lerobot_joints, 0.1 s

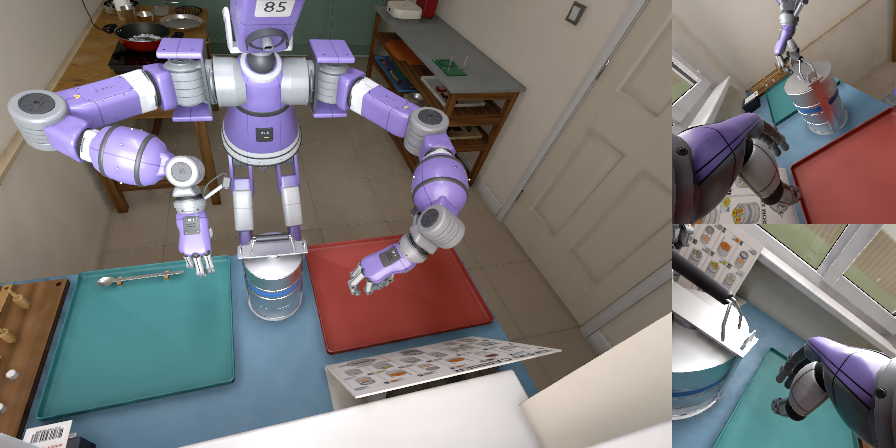R joints 122 60 -110 134 44 -70 86, 456 -172 183, -1 1 -100, 100 -2 -1, 22, tips 15 28 124, 24 65 126, 6 65 125, -10 41 67. L joints 116 41 -96 62 128 -70 -74, 592 194 207, 0 0 -100, -6 100 0, 54, tips 15 -12 124, 24 -81 125, 6 -81 126, -10 -40 66. Torso joints 417. Base. Camera 990 -51 879, -65 22 -73, 22 97 10
{"right_j1.pos": 122.3, "right_j2.pos": 60.0, "right_j3.pos": -109.5, "right_j4.pos": 133.6, "right_j5.pos": 43.9, "right_j6.pos": -70.5, "right_j7.pos": 86.3, "right_grip.pos": 23, "right_thumb_x.pos": 15.1, "right_thumb_y.pos": 28.3, "right_thumb_z.pos": 124.2, "right_index_x.pos": 23.6, "right_index_y.pos": 65.4, "right_index_z.pos": 125.7, "right_middle_x.pos": 6.1, "right_middle_y.pos": 65.2, "right_middle_z.pos": 125.1, "right_ring_x.pos": -10.0, "right_ring_y.pos": 40.6, "right_ring_z.pos": 66.5, "left_j1.pos": 116.4, "left_j2.pos": 40.8, "left_j3.pos": -96.4, "left_j4.pos": 61.9, "left_j5.pos": 128.3, "left_j6.pos": -70.4, "left_j7.pos": -74.0, "left_grip.pos": 56, "left_thumb_x.pos": 14.8, "left_thumb_y.pos": -12.3, "left_thumb_z.pos": 124.2, "left_index_x.pos": 23.9, "left_index_y.pos": -81.1, "left_index_z.pos": 125.2, "left_middle_x.pos": 6.2, "left_middle_y.pos": -81.3, "left_middle_z.pos": 125.6, "left_ring_x.pos": -9.9, "left_ring_y.pos": -40.4, "left_ring_z.pos": 66.0, "t1.pos": 417.1, "forward.pos": 0.0, "left.pos": 0.0, "turn_left.pos": 0.0}

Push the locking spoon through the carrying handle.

{"right_j1.pos": 116.9, "right_j2.pos": 64.7, "right_j3.pos": -114.5, "right_j4.pos": 132.0, "right_j5.pos": 34.2, "right_j6.pos": -63.7, "right_j7.pos": 86.3, "right_grip.pos": 23, "right_thumb_x.pos": 14.7, "right_thumb_y.pos": 28.8, "right_thumb_z.pos": 124.3, "right_index_x.pos": 23.8, "right_index_y.pos": 64.9, "right_index_z.pos": 125.8, "right_middle_x.pos": 6.1, "right_middle_y.pos": 65.1, "right_middle_z.pos": 125.2, "right_ring_x.pos": -10.0, "right_ring_y.pos": 40.6, "right_ring_z.pos": 66.6, "left_j1.pos": 115.9, "left_j2.pos": 40.6, "left_j3.pos": -96.4, "left_j4.pos": 61.6, "left_j5.pos": 128.3, "left_j6.pos": -70.3, "left_j7.pos": -74.3, "left_grip.pos": 56, "left_thumb_x.pos": 14.4, "left_thumb_y.pos": -12.1, "left_thumb_z.pos": 124.2, "left_index_x.pos": 23.9, "left_index_y.pos": -81.3, "left_index_z.pos": 125.2, "left_middle_x.pos": 6.2, "left_middle_y.pos": -81.6, "left_middle_z.pos": 125.6, "left_ring_x.pos": -9.9, "left_ring_y.pos": -40.4, "left_ring_z.pos": 66.1, "t1.pos": 419.3, "forward.pos": 0.0, "left.pos": 0.0, "turn_left.pos": 0.0}
